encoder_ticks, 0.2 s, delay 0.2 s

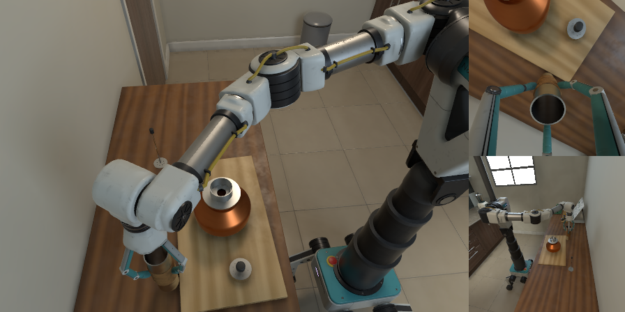R joints 82 -6 -83 49 78 -91 -35, 686 108 133, 0 0 -100, 0 100 0, 50, tips 0 -31 199, 28 16 200, -27 16 199. Torso joints 441. Base. Camera 563 400 822, -9 -64 -76, -99 14 0
2980,1976,1106,2610,2936,1018,1651,50,0,-31,199,28,16,200,-27,16,199,441,0,0,2048

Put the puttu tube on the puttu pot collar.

3026,2132,1153,2897,2987,921,1776,36,0,-11,194,1,-1,191,-1,1,190,441,0,0,2048
